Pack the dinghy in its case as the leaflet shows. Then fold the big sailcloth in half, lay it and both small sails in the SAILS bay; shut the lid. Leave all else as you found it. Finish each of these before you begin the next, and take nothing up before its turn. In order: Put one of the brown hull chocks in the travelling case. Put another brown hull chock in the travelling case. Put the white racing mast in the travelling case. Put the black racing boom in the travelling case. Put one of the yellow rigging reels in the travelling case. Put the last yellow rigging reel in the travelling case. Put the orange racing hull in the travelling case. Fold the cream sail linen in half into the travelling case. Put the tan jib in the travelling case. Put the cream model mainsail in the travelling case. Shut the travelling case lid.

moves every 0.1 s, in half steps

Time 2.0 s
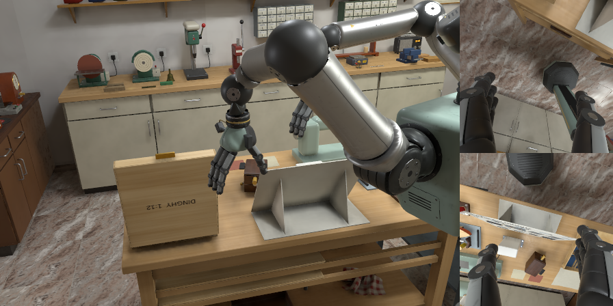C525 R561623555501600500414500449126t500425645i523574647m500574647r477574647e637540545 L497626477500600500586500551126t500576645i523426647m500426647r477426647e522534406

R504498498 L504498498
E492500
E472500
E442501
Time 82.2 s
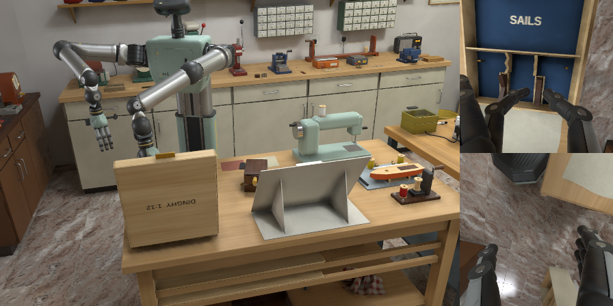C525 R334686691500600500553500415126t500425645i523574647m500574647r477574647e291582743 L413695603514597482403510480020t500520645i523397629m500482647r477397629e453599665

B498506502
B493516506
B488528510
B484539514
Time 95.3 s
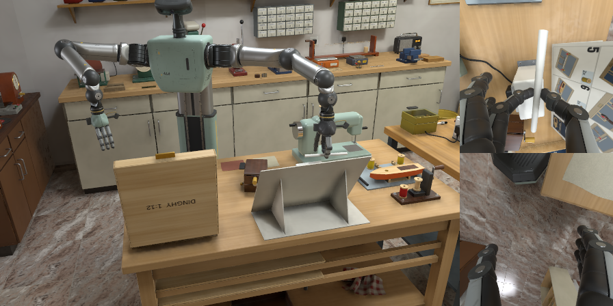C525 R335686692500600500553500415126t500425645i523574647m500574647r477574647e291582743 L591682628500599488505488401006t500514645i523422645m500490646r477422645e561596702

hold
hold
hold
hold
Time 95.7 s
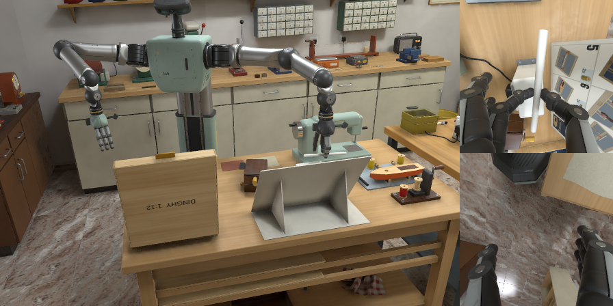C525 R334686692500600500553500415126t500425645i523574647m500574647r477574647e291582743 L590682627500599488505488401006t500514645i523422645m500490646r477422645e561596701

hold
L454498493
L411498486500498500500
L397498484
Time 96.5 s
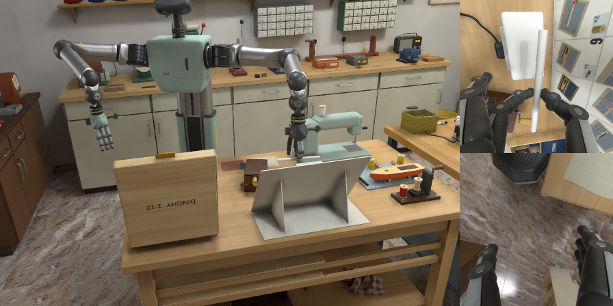C525 R334686692500600500553500415126t500425645i523574647m500574647r477574647e291582743 L559683621501599488508488401006t500514645i523422645m500490646r477422645e560596701

L398498482500498500500
L396500482500498500500e474492461
L399500484498498500500e469492459
L399500484498498502500e467496458
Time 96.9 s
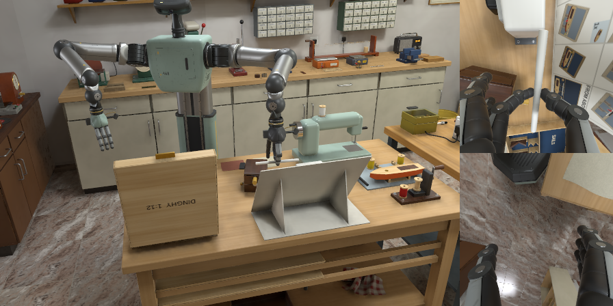C525 R334686692500600500553500415126t500425645i523574647m500574647r477574647e291582743 L539683617502599488509488401006t500514645i523422645m500490646r477422645e555595693

L399502484500498502500e457496452
L400500482500498500500
L398498482500498500500
L397500484500498500500
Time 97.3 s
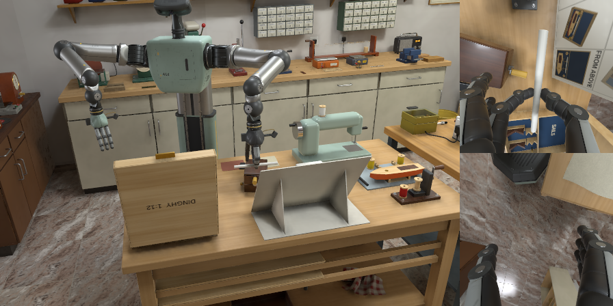C525 R334686692500600500553500415126t500425645i523574647m500574647r477574647e291583744 L517684612502599488511488401006t500514645i523422645m500490646r477422645e546594683

L399502484500496500500
L399502484
L399500484500498502500
L401502484e421484453
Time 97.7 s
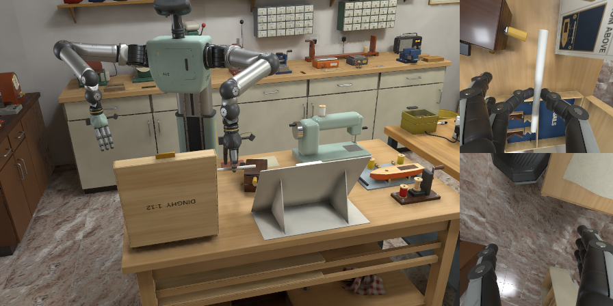C525 R334686692500600500553500415126t500425645i523574647m500574647r477574647e291583744 L494685608502599488513488402006t500514645i523422645m500490646r477422645e532595672

L401502484498498500500e415468456
L398500482498496500500e410482459
L401502484e405500462
L401506484500498500500
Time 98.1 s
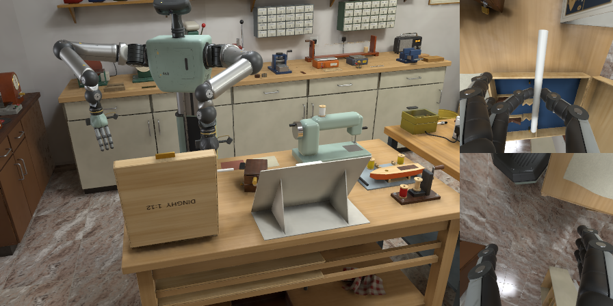C525 R334686692500600500553500415126t500425645i523574647m500574647r477574647e291582743 L469685603503599488516488402006t500514645i523422645m500490646r477422645e513591664

L403510485
L403514485500498500500
L405516483
L403520483498498500500
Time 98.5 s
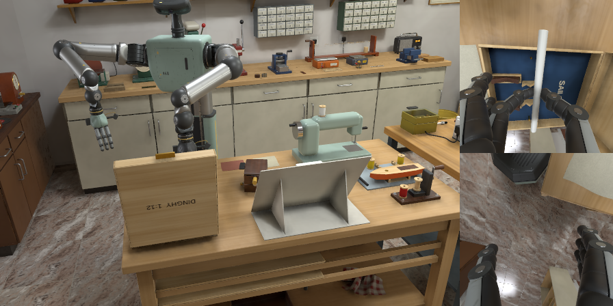C525 R334686692500600500553500415126t500425645i523574647m500574647r477574647e291582743 L447689598503599489517488402006t500514645i523422645m500490646r477422645e492595659

L407528486498496500500
L424540489
L443554493
L471562496
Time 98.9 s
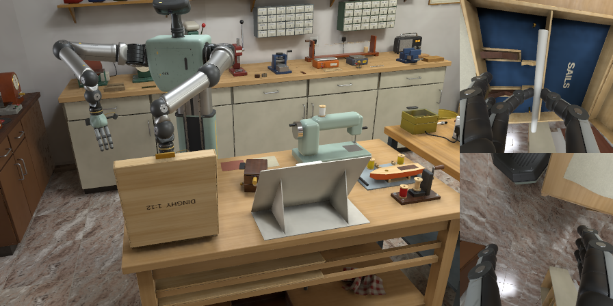C525 R334686692500600500553500415126t500425645i523574647m500574647r477574647e291582743 L431696595503599488519488403006t500514645i523422645m500490646r477422645e469603661

L489560498
L500538502
hold
hold
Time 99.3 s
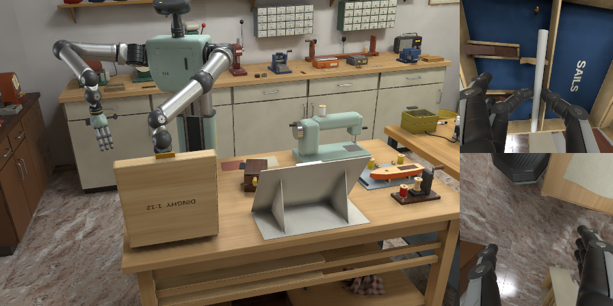C525 R334686692500600500553500415126t500425645i523574647m500574647r477574647e291582743 L428706594503599488519487403006t500514645i523422645m500490646r477422645e463609663

hold
hold
hold
L505498505
L507500505
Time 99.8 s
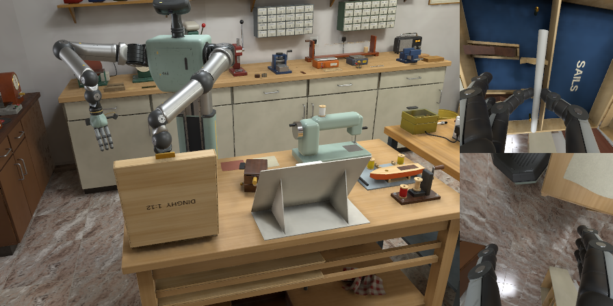C525 R334686692500600500553500415126t500425645i523574647m500574647r477574647e291582743 L428706595503599487519487403006t500514645i523422645m500490646r477422645e463609663

hold
hold
hold
L503506505500498500500
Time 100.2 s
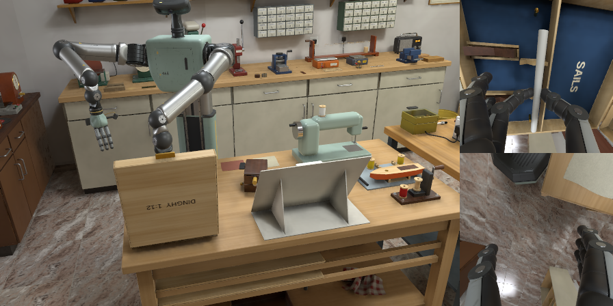C525 R334686692500600500553500415126t500425645i523574647m500574647r477574647e291582743 L428706594503599487519487403006t500514645i523422645m500490646r477422645e464609663

L503514505
L503518505
L505516505500500502500
L503516505
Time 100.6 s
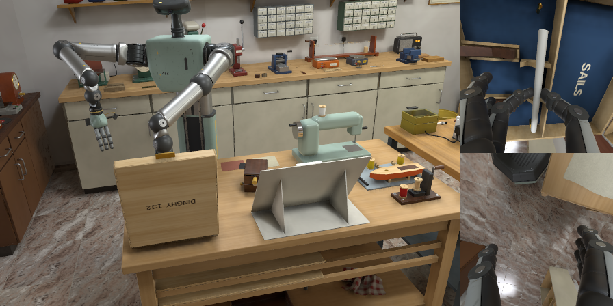C525 R334686692500600500553500415126t500425645i523574647m500574647r477574647e291582743 L428711595503599488520488403006t500514645i523422645m500490646r477422645e462612664

L505514505
L503514505500500500500
L505512505
L501508506
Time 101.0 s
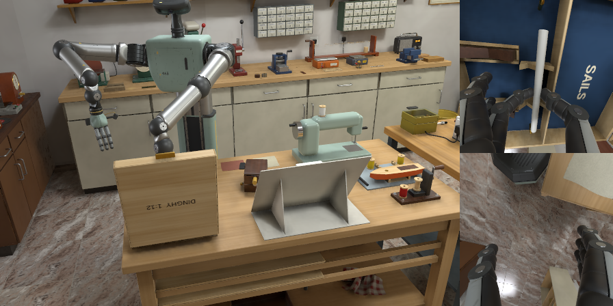C525 R334686692500600500553500415126t500425645i523574647m500574647r477574647e291582743 L428714595503599488520488403006t500514645i523422645m500490646r477422645e459615665

hold
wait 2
L505496505
hold
L506496507
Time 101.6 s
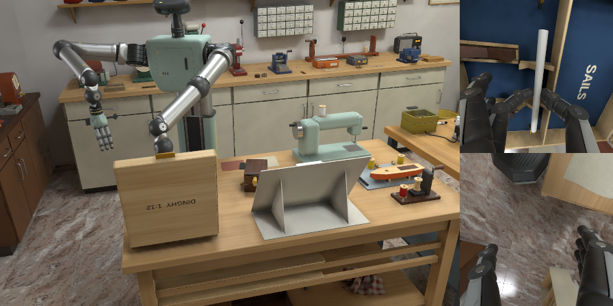C525 R334686692500600500553500415126t500425645i523574647m500574647r477574647e291582743 L428714595503599488520488403006t500514645i523422645m500490646r477422645e459616665

hold
hold
hold
Lt500495499m500506498
Lt500499500m500501500
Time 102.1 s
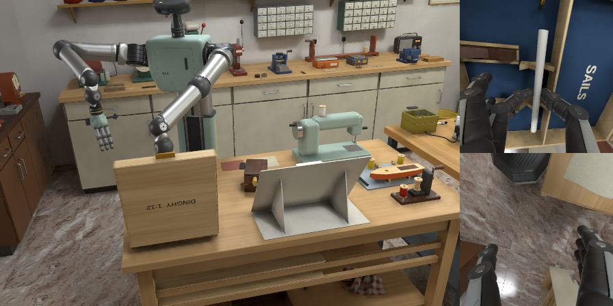C525 R334686692500600500553500415126t500425645i523574647m500574647r477574647e291582743 L428714595503599488520488403006t500514645i523422645m500490646r477422645e460615665

Lt500501500m500499500
hold
Lt500501499m500500499
Lt500501499m500499499
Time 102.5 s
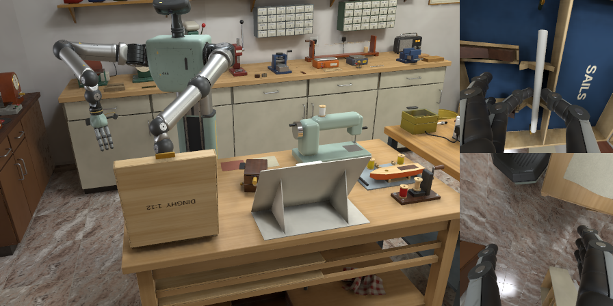C525 R334686692500600500553500415126t500425645i523574647m500574647r477574647e291582743 L428714595503599488520488403010t500516645i523422645m500488647r477422645e460615665

Lt500504500m500496500
Lt500505500m500496500
Lt500503500i500497499r500497499
Lt500501500i500488494m500498500r500488494
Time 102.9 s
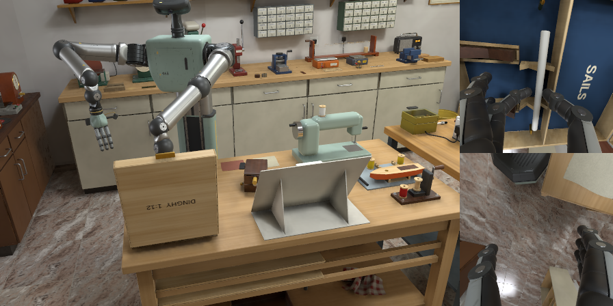C525 R334686692500600500553500415126t500425645i523574647m500574647r477574647e291582743 L428714595503599488520488403017t500519645i523421644m500484646r477420645e460615665

L505482505
L505454503
L505432503t500499500i500492495r500493495
L505428505i500491493r500491493
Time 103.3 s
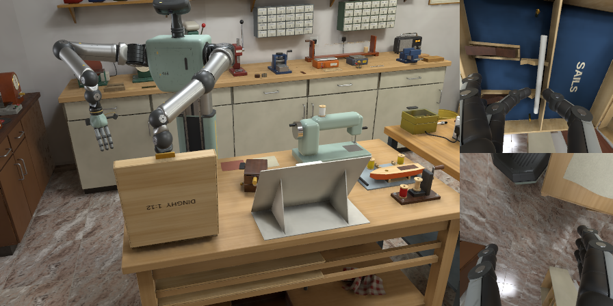C525 R334686692500600500553500415126t500425645i523574647m500574647r477574647e291582743 L428704595503599488520487403018t500519645i523408638m500484647r477409638e465609662

L505446505i500490492r500490492
L503474505i500492493r500491493
Li500494495r500494495
hold
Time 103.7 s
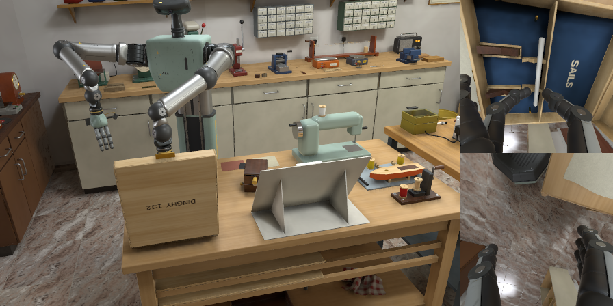C525 R334686692500600500553500415126t500425645i523574647m500574647r477574647e291582743 L428699595503599488520488403017t500518645i523399630m500484647r477399630e467604661

Lr500498498
Li500499499
hold
L502498502
Li500499500
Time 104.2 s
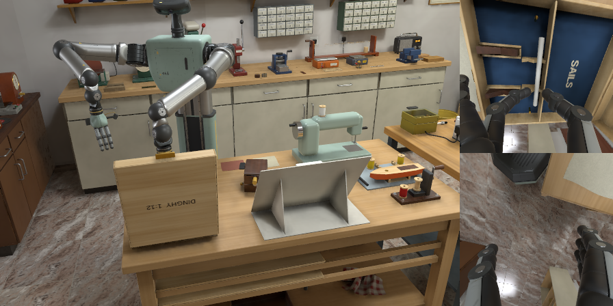C525 R334686692500600500553500415126t500425645i523574647m500574647r477574647e291582743 L428699595503599488520488403017t500518645i523398629m500484647r477398629e467605661

hold
hold
B498503500
B494514500
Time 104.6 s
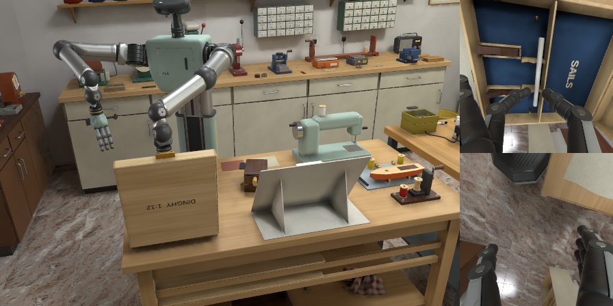C525 R335686692501600500553500415126t500425645i523574647m500574647r477574647e292582744 L429699595503599488520488403017t500518645i523397629m500484647r477398629e467605662

L505498505 B488528499
B482540499
B478547500
B477550500
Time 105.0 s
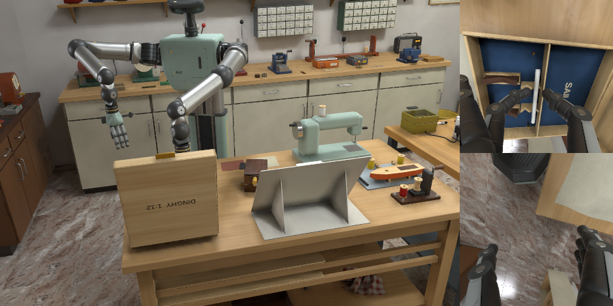C525 R352686695500600500553500415126t500425645i523574647m500574647r477574647e309582747 L446699598503599488520488403017t500518645i523397629m500484647r477398629e485604664

B478547500
B482538500
B488526500
B495511499
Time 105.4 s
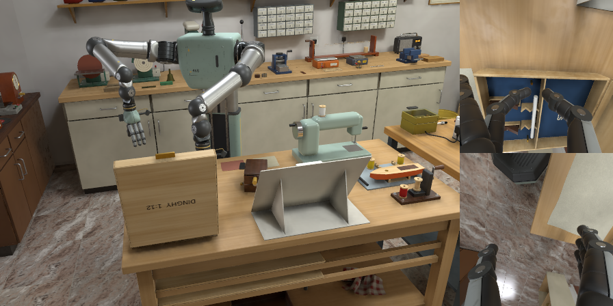C525 R371685699500600500553500415126t500425645i523574647m500574647r477574647e327582751 L465699602502599488520488403017t500518645i523397629m500484647r477398629e502605669

hold
hold
hold
hold
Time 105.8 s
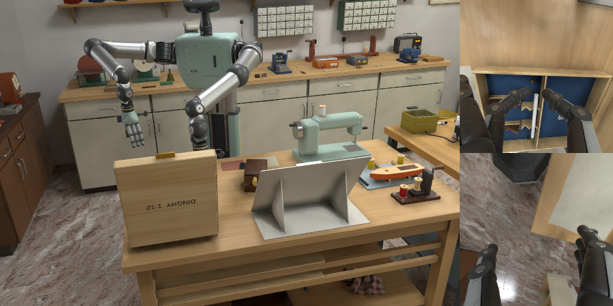C525 R369687699501600500552500415126t500425645i523574647m500574647r477574647e327582751 L463699602503599488519488403017t500518645i523397629m500484647r477398629e502605669

hold
hold
hold
hold
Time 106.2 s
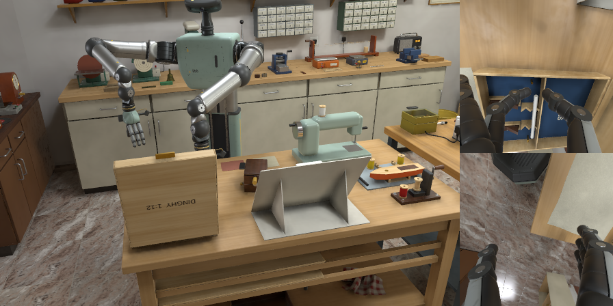C525 R371686699500600500553500415126t500425645i523574647m500574647r477574647e328582751 L465699602503599488519488403017t500518645i523397629m500484647r477398629e503605669

hold
Lm500499500
Lt500509503m500490502
Lt500536504m500464504
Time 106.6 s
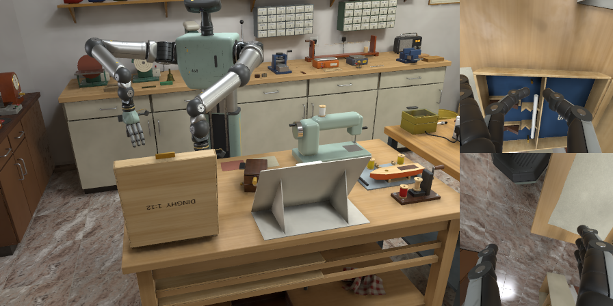C525 R370686699500600500553500415126t500425645i523574647m500574647r477574647e328582751 L464699602503599488519488403020t500519645i523397629m500482647r477398629e503605669

Lt500563495m500435495
Lt500570482i500500499m500431484
Lt500555478m500447478
Lt500535480i500500499m500470482
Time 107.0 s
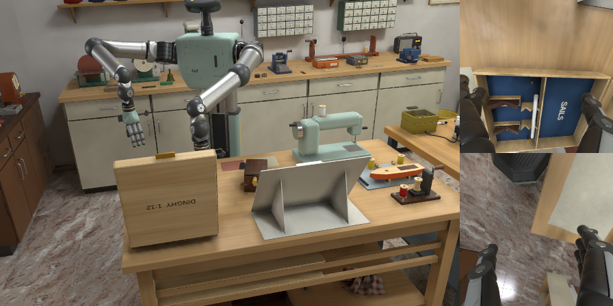C525 R370686699500600500553500415126t500425645i523574647m500574647r477574647e328582751 L464699602503599488519488403126t500589635i523398629m500407635r477398629e503605669

hold
hold
Lt500505495
Lt500503496
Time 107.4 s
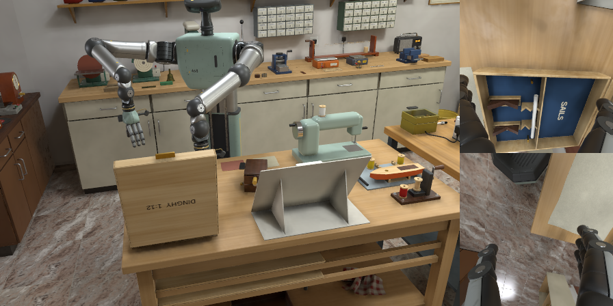C525 R370686699500600500553500415126t500425645i523574647m500574647r477574647e328582751 L464699602503599488519488403126t500601627i523398629m500398629r477398629e503605669

L505496503t500499501i500501501m500501501r500501501
L520474508t500495504i500505503m500505503r500505503
L542448514t500492507i500509505m500509505r500509505
L572454520t500495504i500511507m500511507r500512507
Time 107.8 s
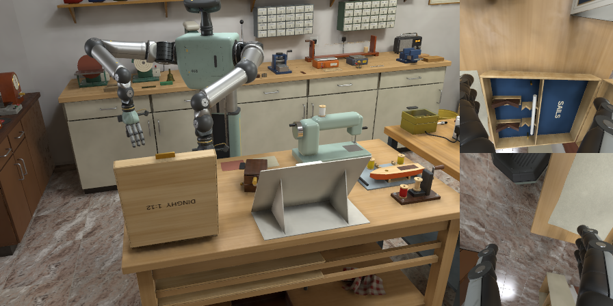C525 R370686699501600500553500415126t500425645i523574647m500574647r477574647e328582751 L468694603503599488519488403126t500598629i523403632m500403632r477403632e511600667

L596478527502498502500t500496503i500506503m500505502r500504501
L607494531t500497503i500504503m500505503r500504502
L604498529504498501500t500497503
L602498528t500497503r500502502
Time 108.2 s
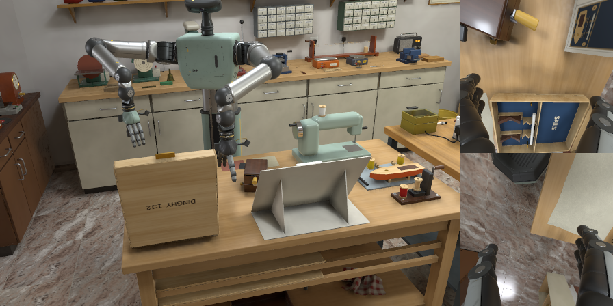C525 R371686699500600500553500415126t500425645i523574647m500574647r477574647e328582751 L492691610502599490521490403126t500594633i523410636m500410636r477409636e536597667

L604498529t500499500i500502501m500501500r500501500
L602498530502498502500t500497503i500503502m500503502r500503502
L604500529504498501500t500501500i500501500m500499499r500499500
L604500529t500498502i500501501m500500501r500501501e574494534
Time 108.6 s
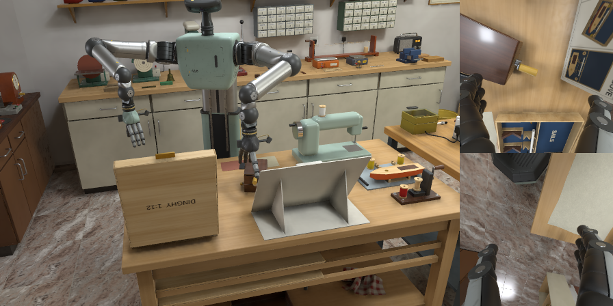C525 R371686699500600500553500415126t500425645i523574647m500574647r477574647e328582751 L512691616502600491522491403126t500592634i523412637m500412637r477411637e557597673

L604500529t500499501i500499499m500499500r500499500e573490538
L602498528502498502500r500501500
L600498528504498501500
L602496528
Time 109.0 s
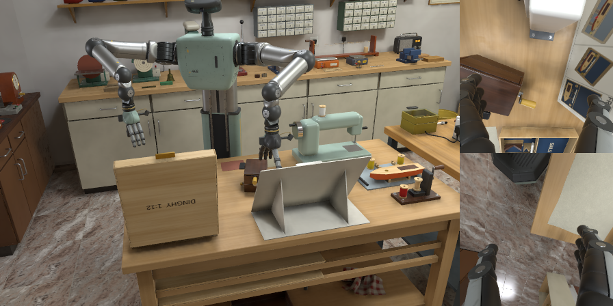C525 R371686699500600500553500415126t500425645i523574647m500574647r477574647e328582751 L538692623501600494523494403126t500591635i523411637m500411637r477411637e574596683

L604498529502498500500
L602500530502498500500
L600500528502498500500
L602498528502498500500
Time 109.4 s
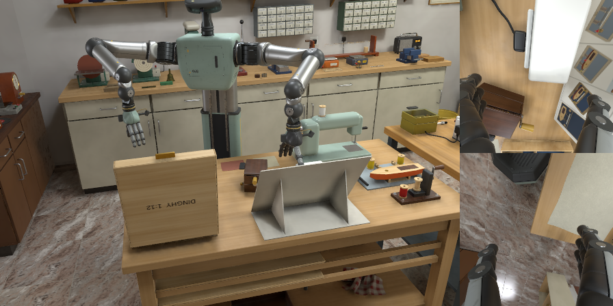C525 R371686699500600500553500415126t500425645i523574647m500574647r477574647e328582751 L560692629501600495524495403126t500591635i523411637m500411637r477411637e587596694

L602498530e535496540
Re503496493 L602498530502498500500e531496541
L600498528504498501500
L602498530
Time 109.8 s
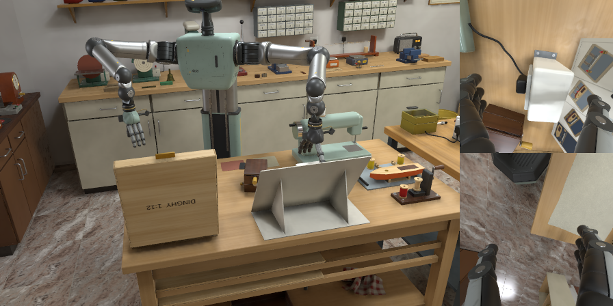C525 R371686699500600500553500415126t500425645i523574647m500574647r477574647e328582751 L583692635500600498525498403126t500591635i523411637m500411637r477411637e594596704

L600496528
L602502530502498500500
L600504528
L600510528502498500500
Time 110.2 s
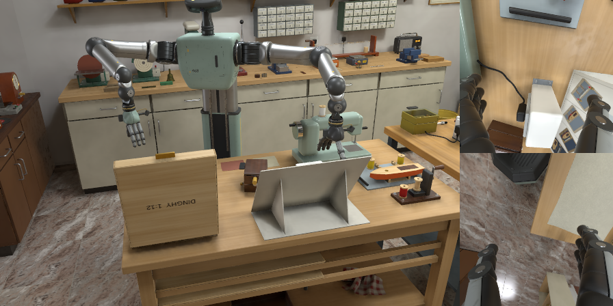C525 R371686699500600500553500415126t500425645i523574647m500574647r477574647e328582751 L606693641499600499526499403126t500591635i523411637m500411637r477411637e598598711

L598514529504498499500
L598518529
L594522527
L581536526502498500500
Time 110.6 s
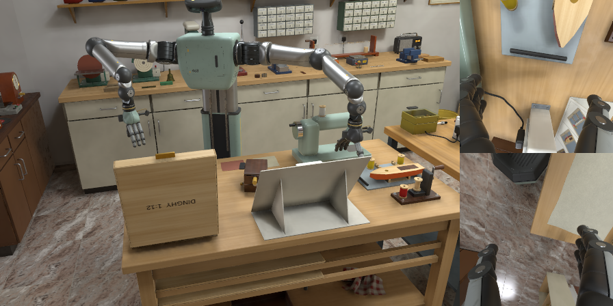C525 R371686699500600500553500415126t500425645i523574647m500574647r477574647e328582751 L627698647499600501527501404126t500591635i523411637m500411637r477411637e598600710

L566550521
L539560512
L516562507
L505542505
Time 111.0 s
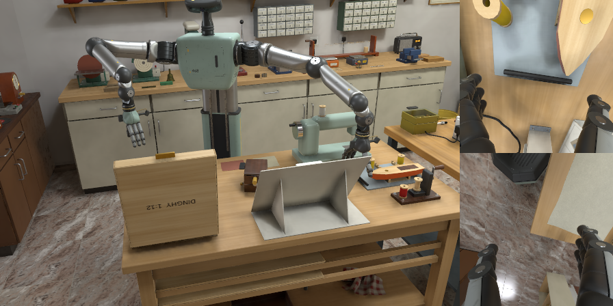C525 R371686699500600500553500415126t500425645i523574647m500574647r477574647e328582751 L635711649499600502527502404126t500591635i523411637m500411637r477411637e592607702

L501514504
hold
hold
hold
hold
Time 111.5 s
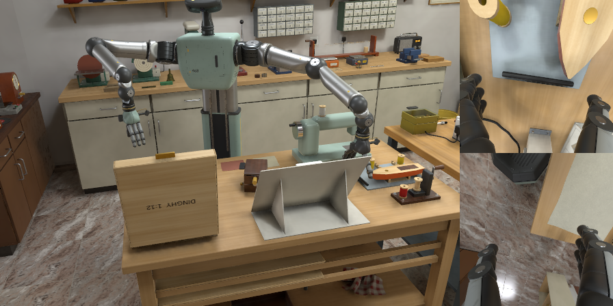C525 R371686699500600500553500415126t500425645i523574647m500574647r477574647e328582751 L635712649499600502527502404126t500591635i523411637m500411637r477411637e592608702

L496496501
L494496501
hold
hold
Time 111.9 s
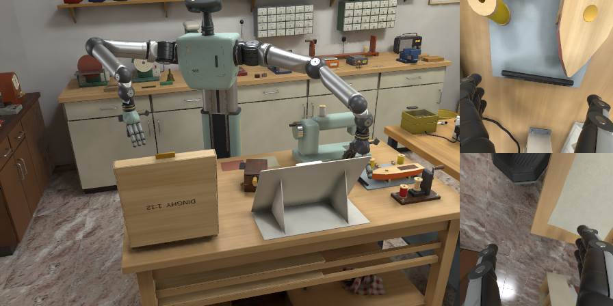C525 R371686699500600500553500415126t500425645i523574647m500574647r477574647e328582751 L635712649499600502527502404126t500591635i523411637m500411637r477411637e592608702

L498500502
L499518504e492508489
L501536504e485520485
L499538504
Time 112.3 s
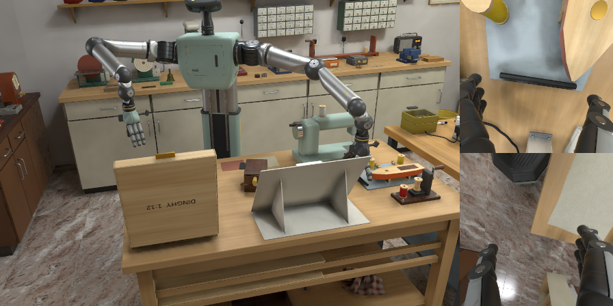C525 R371686699500600500553500415126t500425645i523574647m500574647r477574647e328582751 L635716649499600502527502404126t500591635i523411637m500411637r477411637e591610701

L499532504
L498528502
L498526502
L498514502
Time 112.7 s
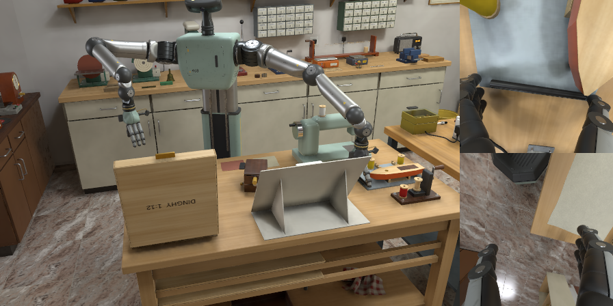C525 R371686699500600500553500415126t500425645i523574647m500574647r477574647e328582751 L635723649499600502527502404126t500591635i523411637m500411637r477411637e588616699

L498502502
Lt500499500
L499498504502500500500t500494504i500501501m500502502
Lt500492505i500504503m500506504r500503503
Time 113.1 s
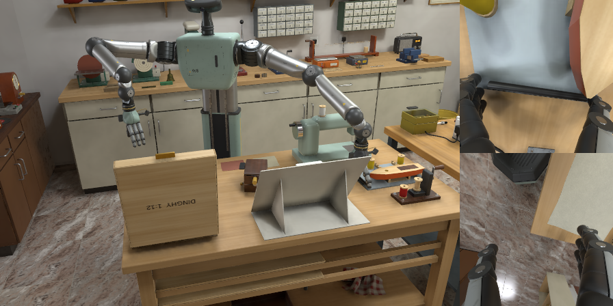C525 R371686699500600500553500415126t500425645i523574647m500574647r477574647e328582751 L635724649500600501527501404126t500591635i523411637m500411637r477411637e588616699

Lt500493504i500508505m500506504r500507505
L497500505t500493504i500504503m500507504r500509506
Lt500494504i500504503m500506504r500505503
Li500504503m500506504r500504503
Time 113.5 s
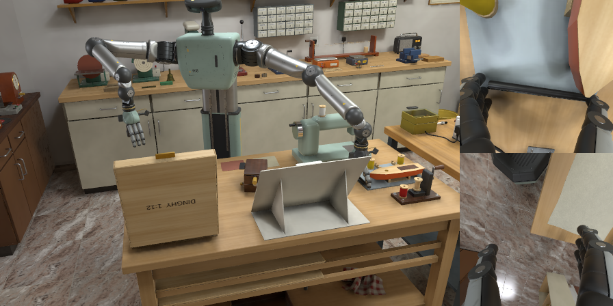C525 R371686699500600500553500415126t500425645i523574647m500574647r477574647e328582751 L635723649500600501527501404126t500589637i523415640m500415641r477418642e588616699

Li500505503
Lt500493505i500505503
Lt500494503i500503501m500505502r500501500
Lt500488506i500506503m500509504r500504502
Lt500483508i500509504m500511504r500507503
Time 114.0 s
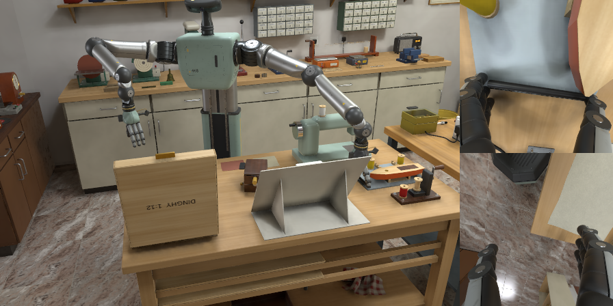C525 R371686699500600500553500415126t500425645i523574647m500574647r477574647e328582751 L635723649500600502527501404126t500586638i523418642m500418642r477422644e588616698

Lt500483508i500509504r500507503
Lm500509504
Li500507503m500508504
Lt500488506
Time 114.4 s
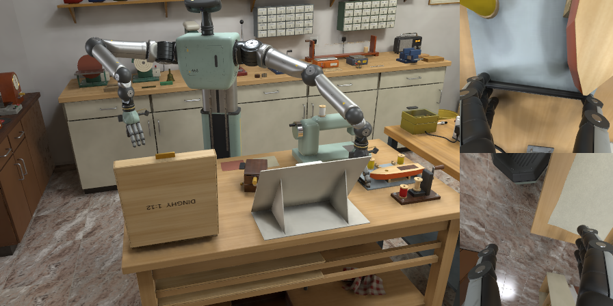C525 R370686699500600500553500415126t500425645i523574647m500574647r477574647e328582751 L635723649500600501527501404126t500583641i523420643m500421644r477427646e588616699

L497502505t500490505
L498472502t500491504i500506503m500507503r500499500
L500440500t500493504i500505503m500505503
L500424500t500498501i500503502m500502501r500497499
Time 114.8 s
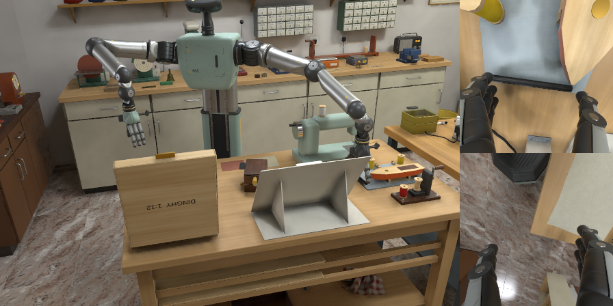C525 R371686699500600500553500415126t500425645i523574647m500574647r477574647e328582751 L636715648500600502527502404126t500576644i523424645m500426646r477426646e590611700

L497430505500502500500t500504498i500497498m500494497r500494497
L497456505i500496498
Lr500496498
Lt500502499
